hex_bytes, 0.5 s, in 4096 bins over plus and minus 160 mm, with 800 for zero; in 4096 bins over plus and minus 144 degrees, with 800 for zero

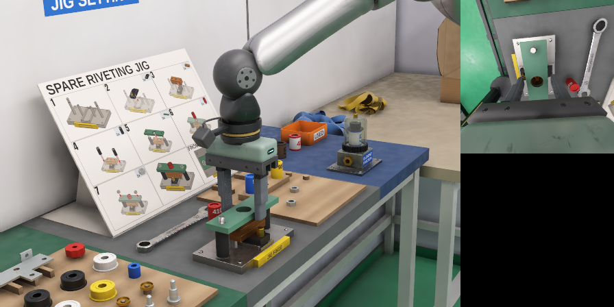R 4 422 1028, 0 100 1, -82 0 57, 56. Camera 495, -1 30 95, 100 4 0

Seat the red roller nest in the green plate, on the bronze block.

7CC8736E78008008007E7
